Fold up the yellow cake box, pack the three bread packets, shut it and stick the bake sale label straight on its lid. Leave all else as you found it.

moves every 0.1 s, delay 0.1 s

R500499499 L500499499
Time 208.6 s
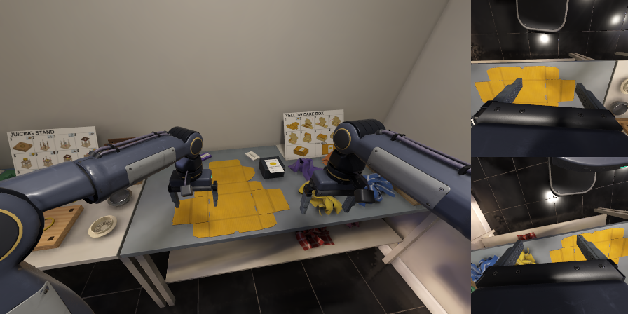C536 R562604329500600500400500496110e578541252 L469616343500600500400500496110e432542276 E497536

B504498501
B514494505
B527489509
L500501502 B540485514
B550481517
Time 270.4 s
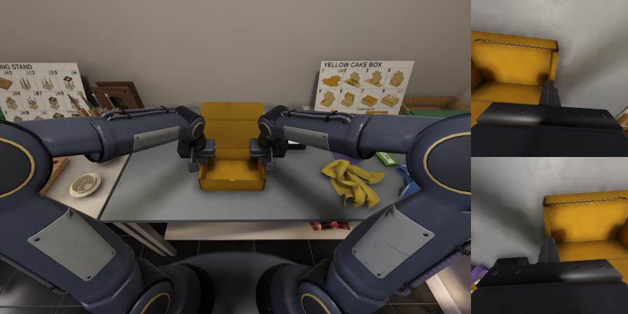C550 R525629351500598522400500498000e564537281 L470629351500598522400500499000e434537279 E500550

R519473482500501500540 L485472482500500500540
R528470469500500500540 L481469469500500500540
R533470461500500500540 L477471462500500500540
R534472462500500500540 L476473462500501500540
R533473462500500499540 L476473463500501500540
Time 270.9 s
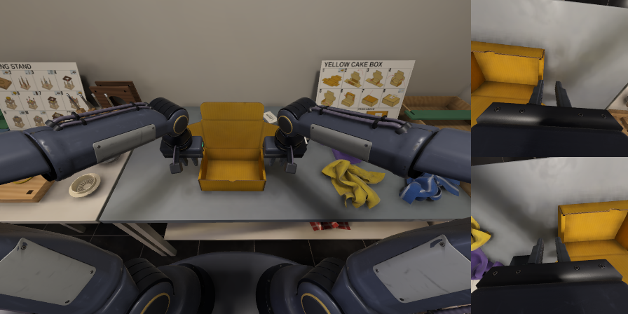C551 R536617340500598521400500499031e574535264 L461617340500598521400500499031e425536262 E500550

R531475465499500499540 L478474466500500500540
R520484477499500500531 L486484478499500501531
R508494491 L495494491499500501500
hold
R500500500 L500500500
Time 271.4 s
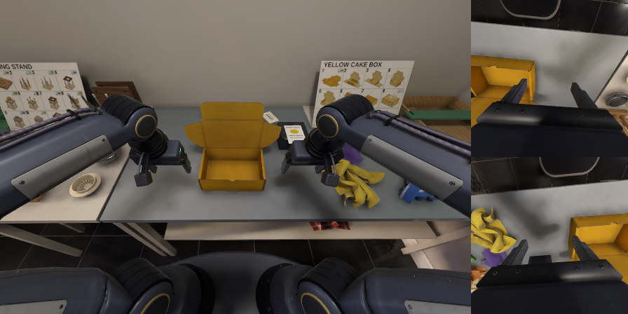C550 R548608327499598521400500499090e583539246 L453608327500598521400500500090e417538246 E500550

hold
hold
B499502497
B496506489
B492513478
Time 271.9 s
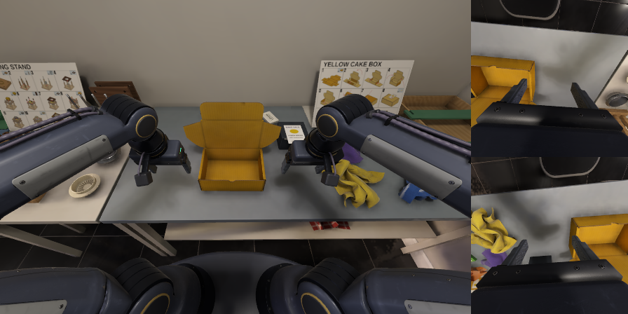C551 R548608326500598520400500499090e583539246 L453608327500598521400499500090e417538246 E500550

B487521466
B483528455
B480534445
B477539437
B475544429
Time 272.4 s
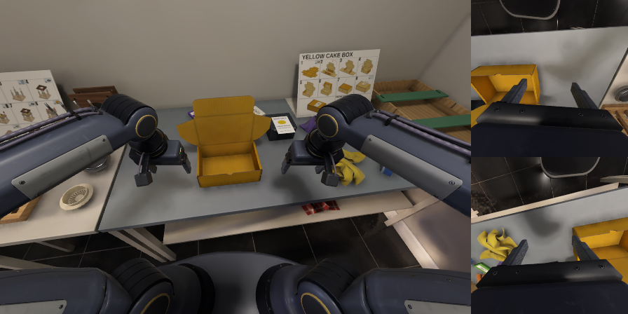C551 R548608326500598520400500499090e585539249 L453608327499598521400499500090e418538246 E500550

B473548423
B472550420
B471551418
B472550419
B473549421
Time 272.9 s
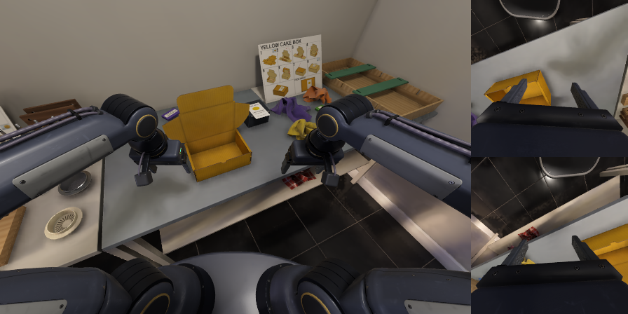C550 R548608327500598520400500499090e585539250 L453608327500598521400500500090e419538246 E500550

B475545427
B475543431
B478537441
B481531449
B485524459
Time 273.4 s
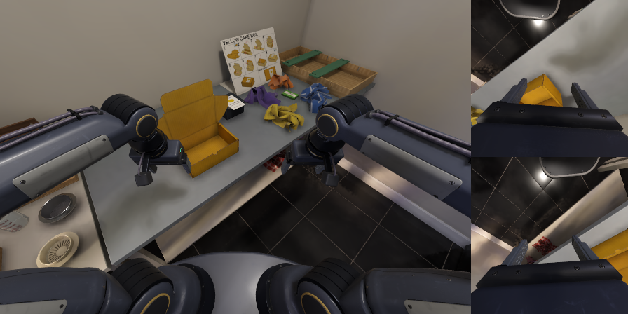C550 R548608327500598521400500499090e585539249 L453608327500598521400500500090e419538246 E500550

B489517471
B494510483
hold
hold
hold
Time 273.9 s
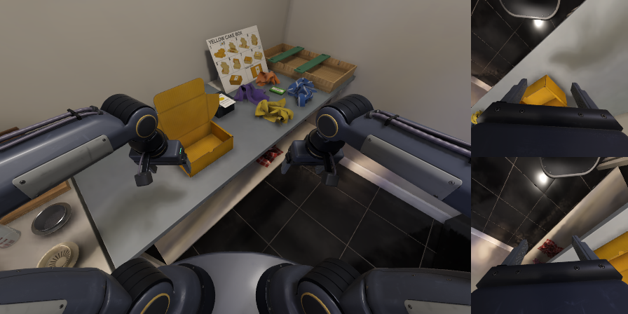C550 R548608327500598520400500499090e583539246 L453608327500598521400500500090e417538246 E500550

hold
hold
E506499
E527498
E557496
E584494
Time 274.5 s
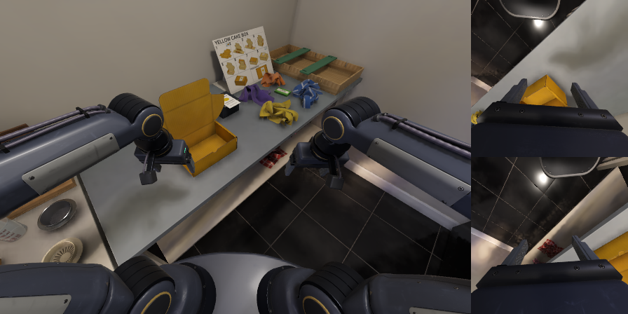C550 R553608324501598520400500505090e584539241 L458608329501598521400500505090e418538251 E503550

E594493
E583494
E554496
hold
hold
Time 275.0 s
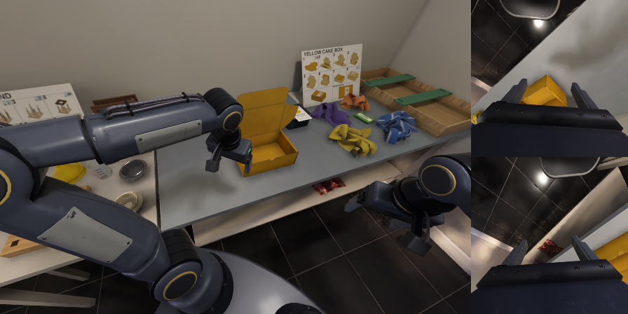C549 R585608295509598518410500543090e581539207 L500609337509598519410500544090e432539281 E526548

hold
hold
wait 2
L485497517503500499510
L469495534505499498500
L461494543506499497500
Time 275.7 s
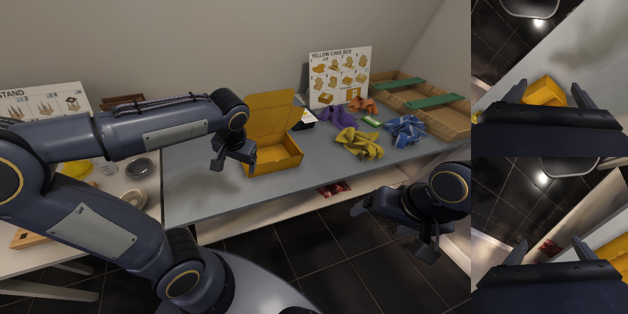C548 R586609294509598518411500545090e580539206 L500608340510597520411499546090e432539281 E527548

L462494543507499497500
L462494543507499497500
L463494542507498497500
L462494543507498497500
L464495542507499497500
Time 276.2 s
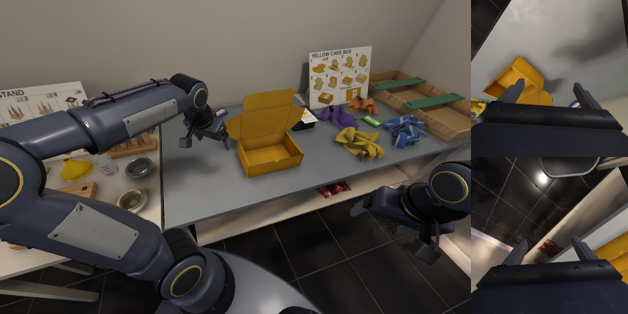C548 R586608294509598518411500545090e580539206 L480605363515594531410500544100e431539278 E527548

L466496543507499497500
L470498544507499498500
L478502546507499498500
L486505549506499497500
L495510550506498497500
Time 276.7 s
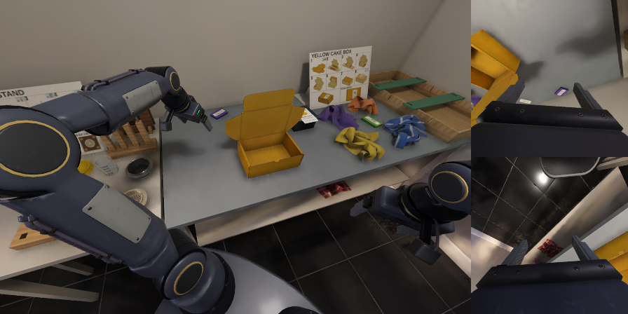C548 R586608294509598518411500545090e580539206 L463605388519588543409499542100e441537290 E527548

L501513553507498497500
L505515553507499497500
L506516553506499497500
L507516554506499497500
L507516553506499497500
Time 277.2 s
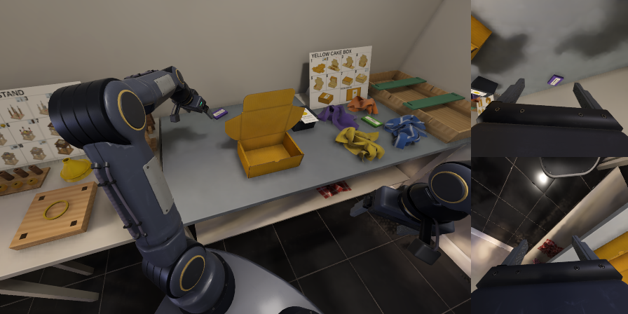C549 R586609294509598518411500545090e580539205 L463611414522583551408500540100e452541308 E527548

L507516554507499497500
L508516553507499497500
L509519551506499497500
L511523548505499497500
L513531543
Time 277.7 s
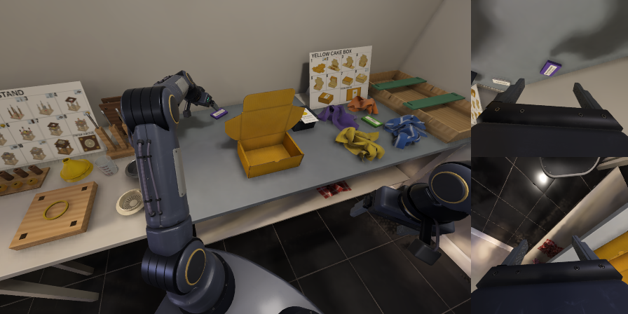C549 R586608294509598518411500545090e580539205 L466620442525576560408500539100e457555331 E527548

L514534535
L511524520
hold
L502498499
hold
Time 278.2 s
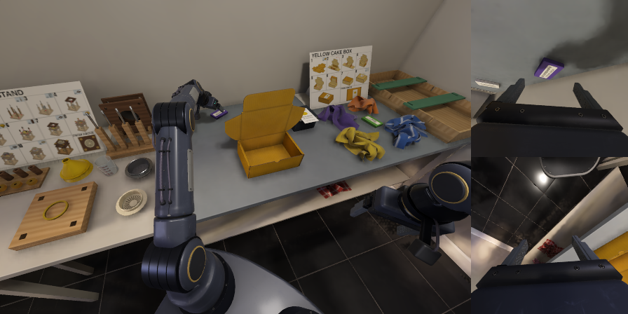C549 R586608293509598518411500545090e580539205 L470633456525574562408500538100e460570344 E527548

hold
hold
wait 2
L501498499
hold
hold
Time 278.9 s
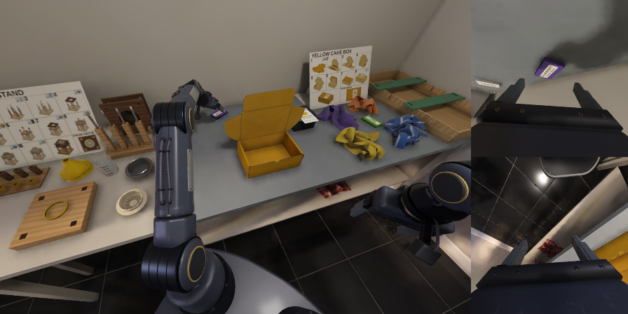C549 R586608293509598518411500545090e580539205 L471633456526574562408500538100e460570344 E527548

hold
L507518510500501500500
L513535521500502500500
L514540525
L510527520
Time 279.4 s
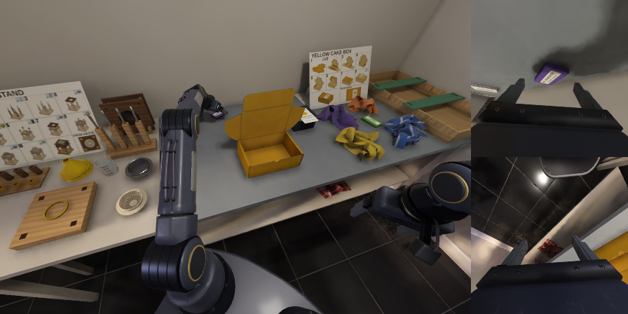C549 R586609293509598518411500545090e580539205 L474642462527575561408500540100e461578349 E527548

L506513511
L502504503
hold
L500499499500500500497
hold
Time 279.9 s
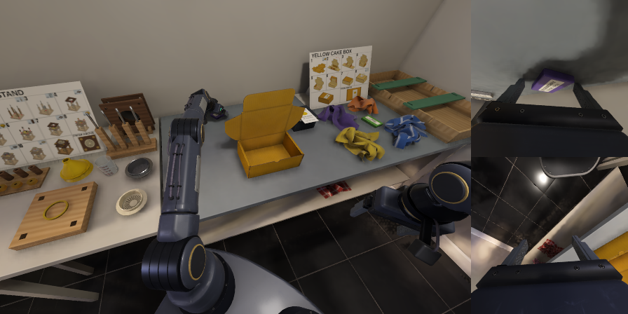C549 R586608293509598518411500545090e580539205 L476648467527574561408500540100e463589353 E527548

hold
hold
L500498499501500500497
hold
L500498498500500500497
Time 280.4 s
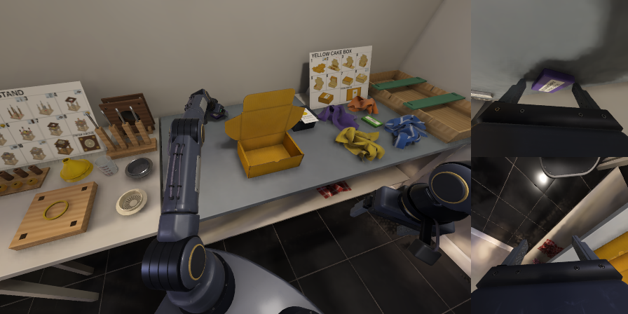C549 R586608293509598518411500545090e580539205 L476648467527574562408500540095e463590354 E527548

L500499498
L500499499500500500497
hold
L500499499500500500497
hold
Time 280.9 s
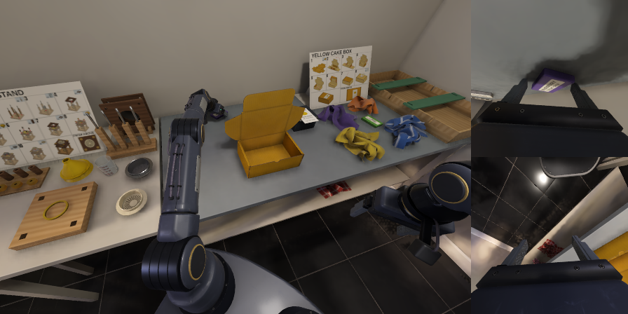C549 R586608293509598518411500545090e580539205 L476648467527574561408500540086e463589353 E527548

L500499499500500500497
hold
L500499499500500500497
hold
L500499498500500500497
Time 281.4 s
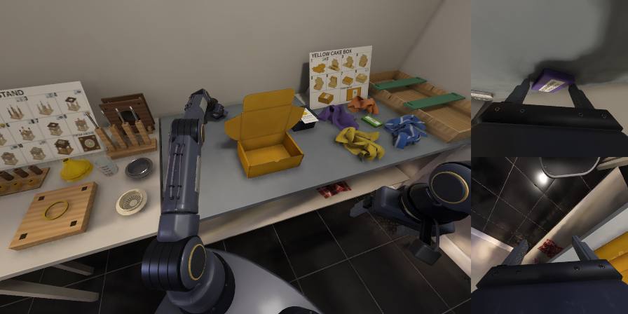C549 R586608293509598518411500545090e580539205 L476648467527575561408500540080e463590354 E527548

hold
L500498499501500500497
hold
L500499499500500500497
hold
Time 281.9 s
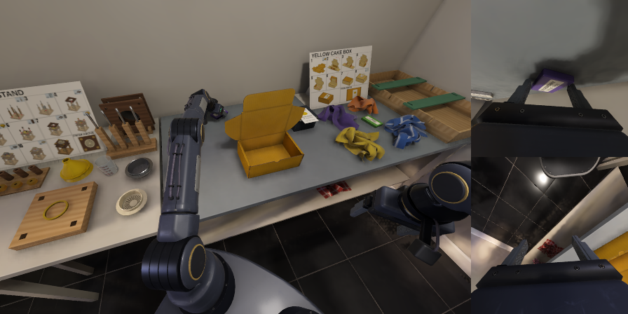C549 R586608293509598518411500545090e580539205 L476648467527574562408500540071e463589353 E527548

L500499499500500500497
hold
L500499499500500500497
hold
L500499499500500500497
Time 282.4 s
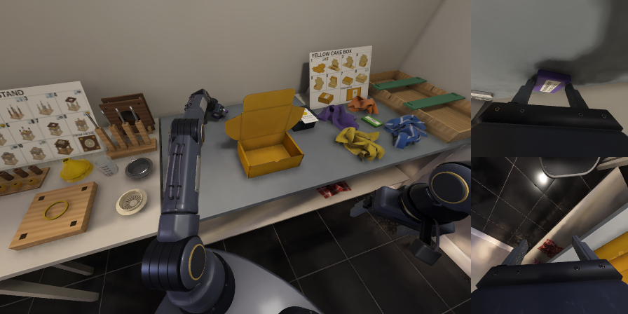C549 R586608293509598518411500545090e580539205 L476648467527574561408500540065e463589353 E527548

hold
L500498499500500500497
hold
L500499498500500500497
hold
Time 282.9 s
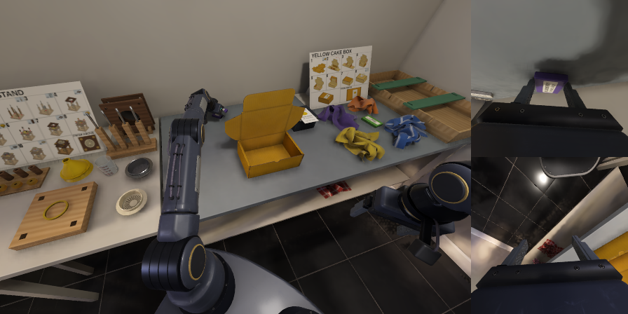C549 R586608293509598518411500545090e580539205 L476648467527575561408500540058e463590354 E527548

L500499499500500500497
hold
L500497499
L499484496501500500497
L498470494
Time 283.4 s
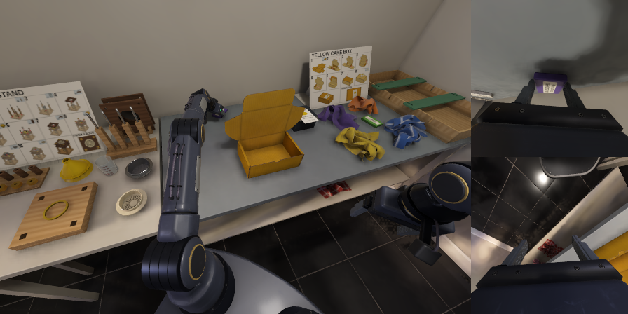C549 R586609293509598518411500545090e580539205 L476647466527575561408500540057e463589353 E527548

L497462492
L497463491e503481492
L494457485
L492453478
L489453471
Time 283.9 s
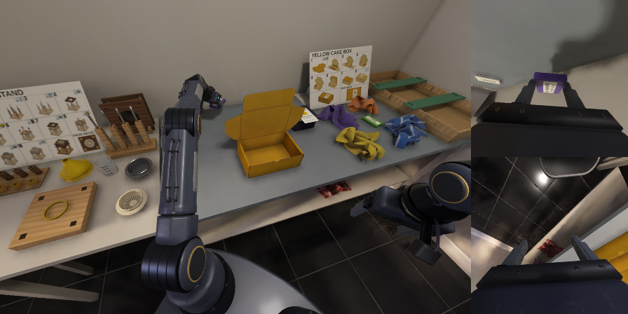C549 R586608293509598518411500545090e580539205 L474627461527574562408500540057e463577348 E527548

L490460465499500500500
L491470457498501501500
L492479451497501502500
L492483446496501502500
L492485444496501501500
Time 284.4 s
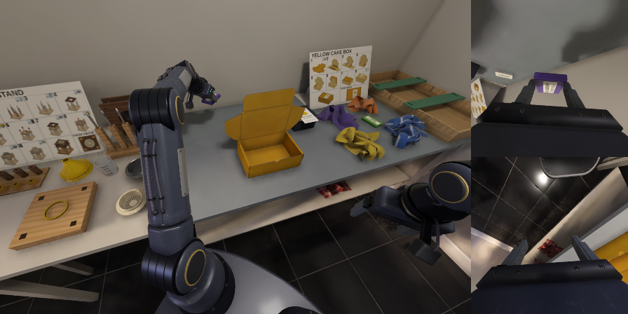C549 R586608293509598518411500545090e580539205 L469611440526576560409499541057e459554330 E527548

L492487443496501501500
L493487444497501502500
L493487445497501502500
L493487444496501502500
L493488444496500502500
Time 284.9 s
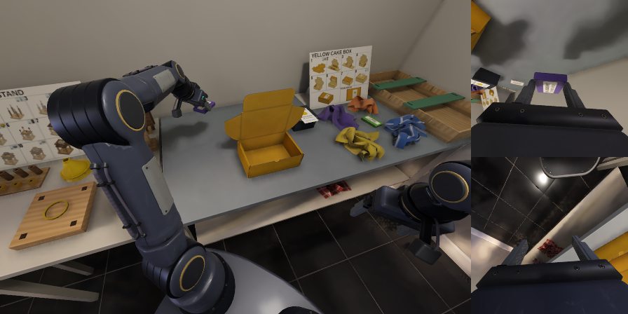C549 R586608294509598518411500545090e580539205 L465604412525580555409499542057e451540306 E527548

L496489445496500501500
L503492446496501501500
L510496448496501502500
L519500450496501502500
L525503452496501502500
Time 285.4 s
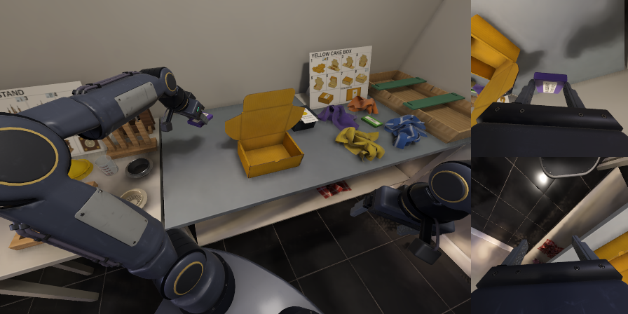C548 R586608294509598518411500545090e580539206 L467600384523583550410500543057e435538282 E527548

L530505454496501502500
L533507454496501502500
L534508455496501502500
L534508454496501502500
L534508454496501501500
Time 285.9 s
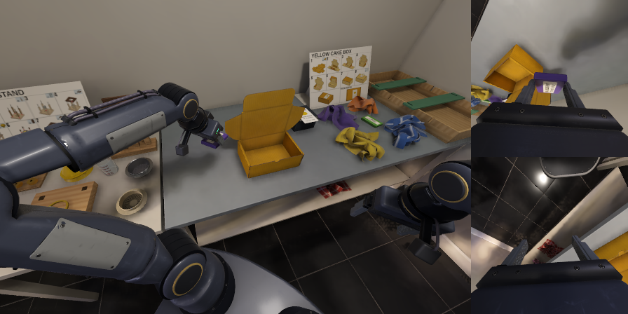C548 R586608294509598518411500545090e580539206 L483604360521587544410499544057e427541271 E527548

L533508455496501501500
L534508454496501501500
L532507456496501501500
L521504472
Le500499507
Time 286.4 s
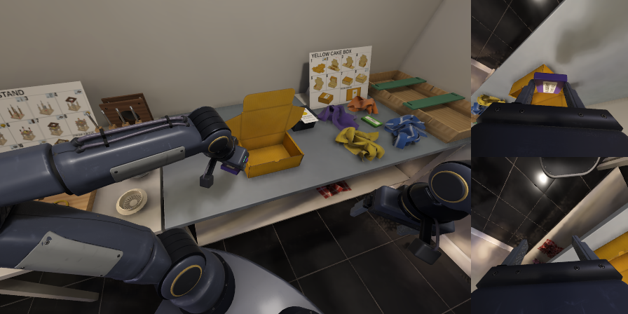C548 R586608294509598518411500545090e580539206 L500608337519590539411500545057e425543271 E527548

L501500499499500500500
L500500500
hold
hold
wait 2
L500500500
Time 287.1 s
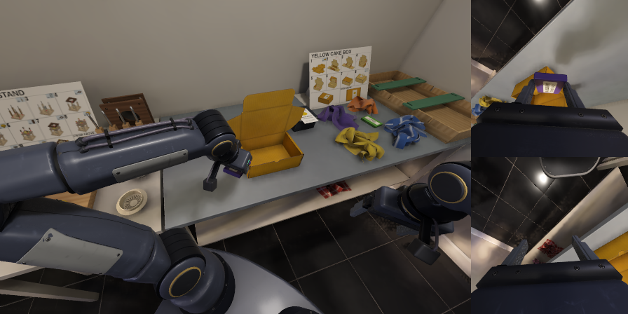C548 R586609294509598518411500545090e580539206 L501609337519591538411500545057e425543272 E527548

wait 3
B500499501
B500496506
B500492513
L500499499 B500488520
B501483527
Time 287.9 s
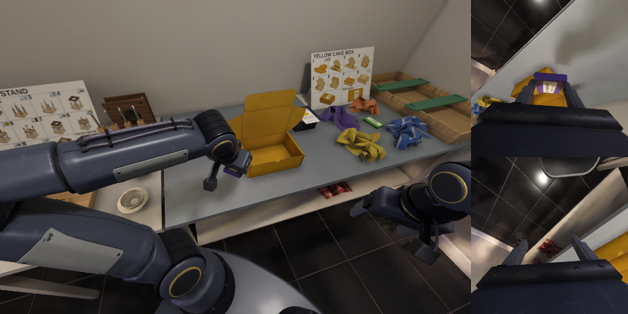C548 R586609294509598518411500545090e581539206 L501609337519591538411500545057e425542272 E527548

B501479534
B501474541
B501471547
B502468553
B503464559
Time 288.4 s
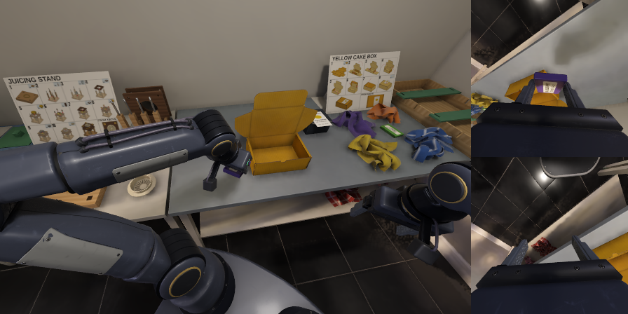C548 R586609294509598518411500545090e580539206 L500609337519591538411500545057e425543272 E527548

B503460564
B503458567
B503456572
B504453577
B504451580
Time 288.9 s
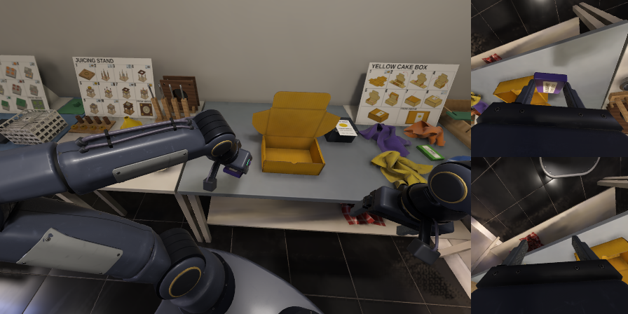C548 R586609294509598518411500545090e580539206 L500609337519591538411500545057e425543272 E527548

B504450582
B505448585
B505447586
B505447586
B505445589
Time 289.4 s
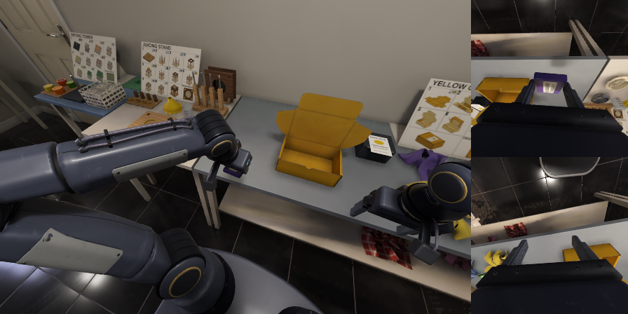C548 R586609294509598518411500545090e580539206 L500609337519591538411500545057e424543273 E527548

B505445589
B505447586
B505448584
B504449584
B504450581
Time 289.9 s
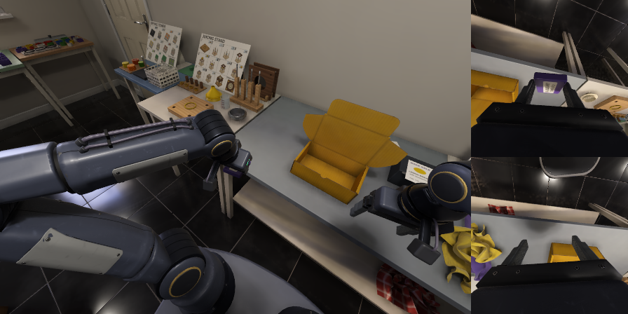C548 R586609294509598518411500545090e580539206 L500609337519591538411500545057e425543272 E527548

B504452578
B504455573
B503457570
B503460564
B502463560
